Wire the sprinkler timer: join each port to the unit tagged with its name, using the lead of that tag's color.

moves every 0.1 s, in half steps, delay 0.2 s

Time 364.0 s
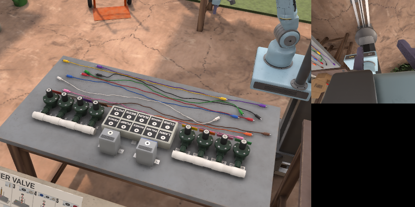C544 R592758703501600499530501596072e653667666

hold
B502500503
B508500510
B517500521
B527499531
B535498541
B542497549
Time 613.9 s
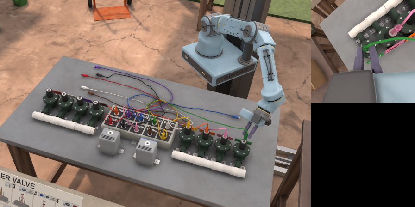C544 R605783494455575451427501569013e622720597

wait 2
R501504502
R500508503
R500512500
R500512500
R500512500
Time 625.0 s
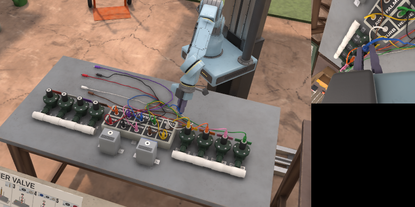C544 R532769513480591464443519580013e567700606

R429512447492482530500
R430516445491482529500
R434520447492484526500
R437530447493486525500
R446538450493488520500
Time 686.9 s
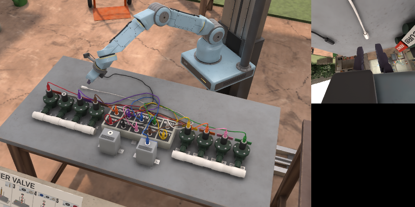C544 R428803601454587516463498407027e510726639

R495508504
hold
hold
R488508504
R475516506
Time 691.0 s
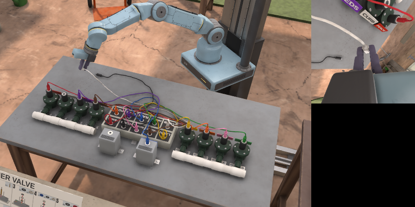C544 R422773589463589475417456465013e507724648

R489482478472524496500
R487486479472524496500
R487488479472524496500
R486490478471524494500
R485494476471524494500
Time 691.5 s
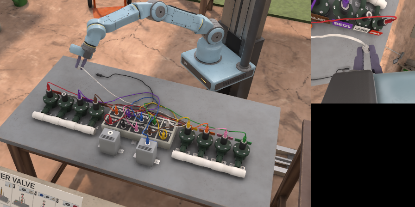C544 R418768583460583460410456498013e506725649

R482496479472524496500
R481498477472526496500
R481500477472524496500
R481502477472524496500
R480502480472524496500
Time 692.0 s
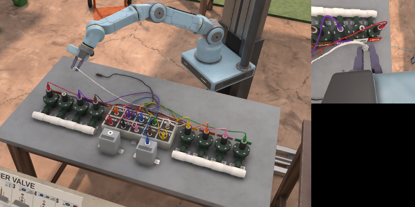C544 R414767577453573450412464530013e505728648

R481504477472524496500
R479506478474522494500
R481508477474522494500
R481512477475520496500
R481514474478520497500
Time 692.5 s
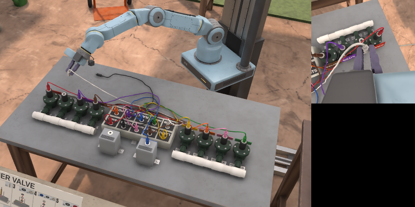C544 R408768571445562444420480557013e504733645

R481522474478520497500
R482530471478518497500
R484538472483514497500
R488538474490508500500
R494522485497504500500
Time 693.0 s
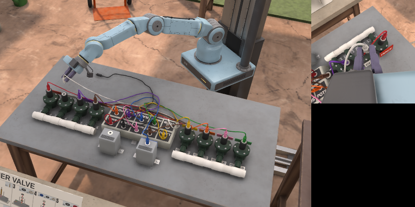C544 R403774564436552443432496573013e503744638

hold
R500500500500500500500
hold
R500500500
hold
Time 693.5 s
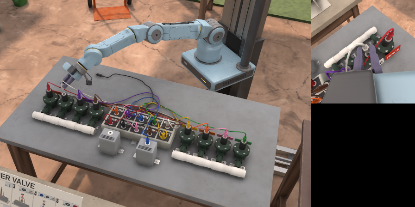C544 R402779561435550443434499575013e503748636

hold
R500510500
R499520498
R499524498
R500522497
hold
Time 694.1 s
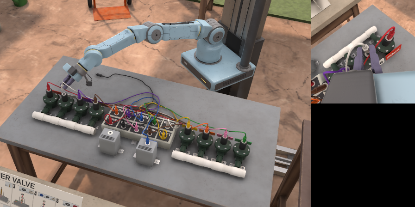C544 R402781561435550443434499575013e502750636

R500504500
hold
R500500500
R500502500
R500506500
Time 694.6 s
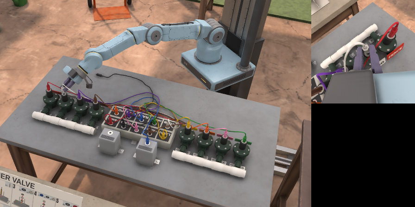C544 R402784561435550443434499575013e502750636

R498508501
R498512501
R498512501
R500512500
R500516500
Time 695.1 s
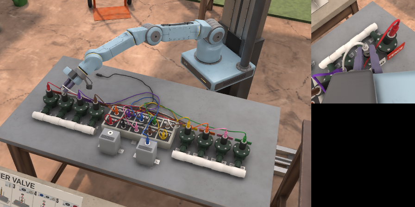C544 R402785561435550443434499575013e502751636

R500520500
R500526500
R499530498
R499534498
R499538498
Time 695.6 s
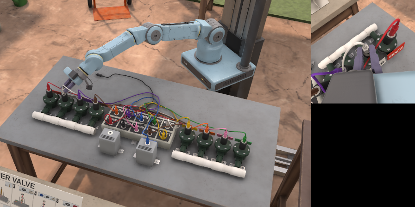C544 R402786561434549443434498575013e502750636

R499544498
R498548497
R499536498
R499536498
hold
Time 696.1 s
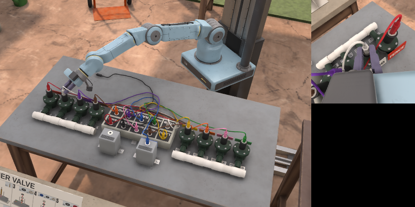C544 R402788561434548443434498575013e501751636

hold
R499534498
R499532498
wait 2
R499522498
R499514498
R499504498
R499498498
R499496498
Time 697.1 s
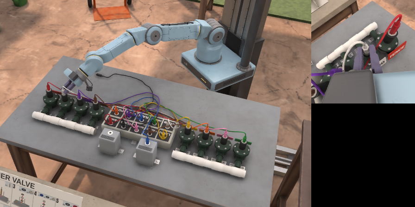C544 R402788561434549443434499575013e502751636

hold
hold
R500500500500500500500
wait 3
R500500500500500500513
hold
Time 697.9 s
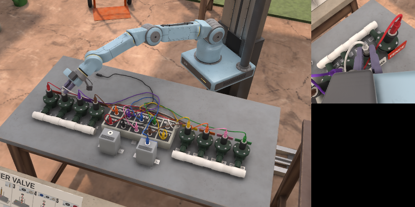C544 R402788561435551443434499575013e502752636

hold
hold
R505494504
R517478510501498502500
R529458519507494502500
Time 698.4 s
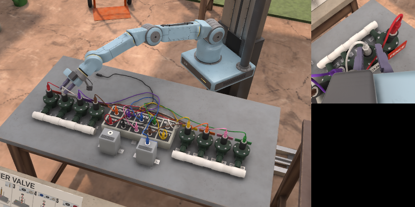C544 R402788561435551443434499575026e502750636

R531442522517488503500
R529440523525482504500
R529458526528478504500
R526480533530478503500
R525494534530476503500
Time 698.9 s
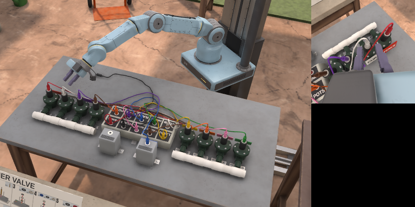C544 R409775566440557444426487566027e505732643

R528500534531476505500
R527506537531478505500
R527506537531476505500
R526508538530476503500
R528510539530476503500
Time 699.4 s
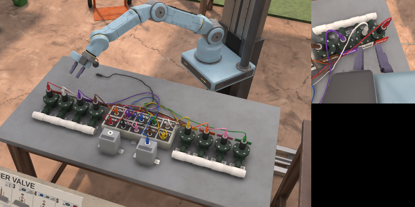C544 R417774576449569449415468542027e507723650

R528512539531478505500
R528512539531478505500
R527512537531476505500
R527512540530478503500
R525514541531478505500
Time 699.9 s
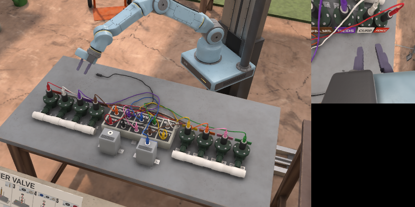C544 R425777586456580460411456511027e510716655

R527514540531478505500
R528514542531476505500
R527514540530476503500
R524516540530476503500
R524516540531478505500
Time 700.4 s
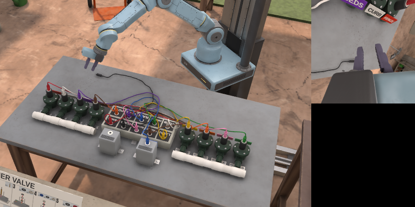C544 R432780597459588474414453478027e515709657

R524516540529478506500
R523518538528478504500
R519518540531478505500
R520520537531476505500
R519522536531476505500
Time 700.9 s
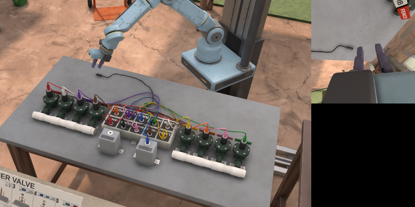C544 R438785608459591490424460449027e519704657

R517522537531478505500
R514524537530478503500
R512528536530476503500
R508532534531478505500
R505536534531478505500
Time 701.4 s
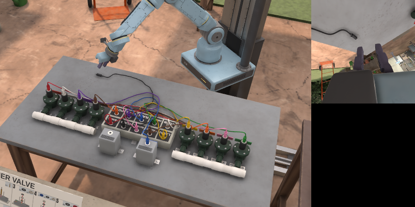C544 R443791618455589507440476424027e522703655

R498542531529476506500
R493546528526478506500
R489546518522484503500
R488532511514490502500
R493516508507494502500
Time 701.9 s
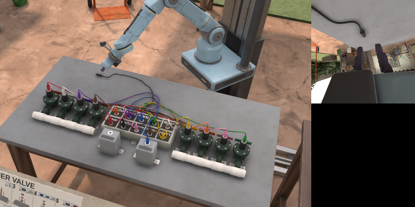C544 R443802626448583520459496409027e521707648

R498504501503498500500
hold
hold
R484512509
R469526515500502500500
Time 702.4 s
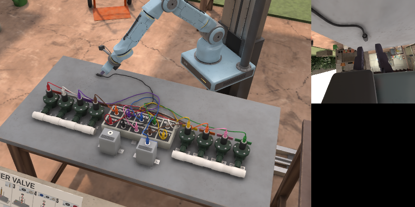C544 R442806627447582522462500407027e521708646

R466538515
R477542509
R488536504
R494528502
R500514500
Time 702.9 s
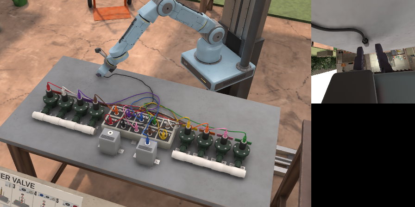C544 R435814630448582523461501408027e514716646

R501506502
R500506500500500500473
hold
hold
hold
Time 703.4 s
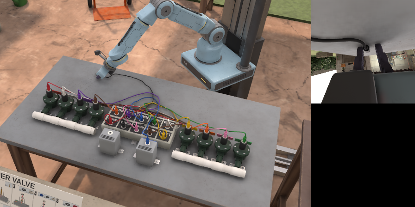C544 R435816630447582522461500408020e514717645

hold
hold
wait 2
R506484495495504496500
R512462489489510495500
R517442480484514495500
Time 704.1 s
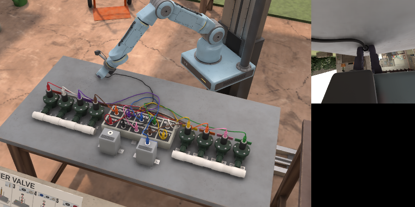C544 R435816630447582522461500408013e514716646

R521440467481516494500
R521440460478518494500
R521444457475518493500
R520444453474520492500
R522446449474520492500
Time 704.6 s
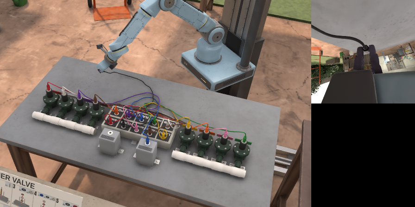C544 R440801622454588514448486416013e519707652

R523448446472520493500
R525448442472522493500
R522450442471522491500
R523452436471522491500
R520458436471522491500
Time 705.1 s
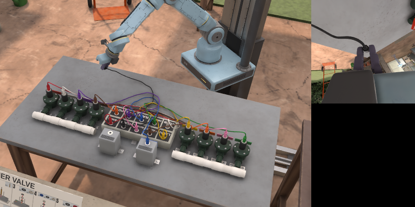C544 R446786607462592499431471433013e523702655

R519462431471522491500
R520468429471522491500
R519472427471522491500
R517476428472522493500
R517480425471522494500
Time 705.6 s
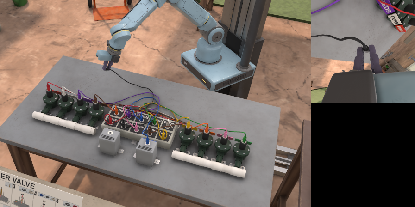C544 R452775589468593482417463459013e524702652

R518484423470522492500
R515486422471522491500
R514490421472522493500
R514492418472522493500
R514494418470522492500
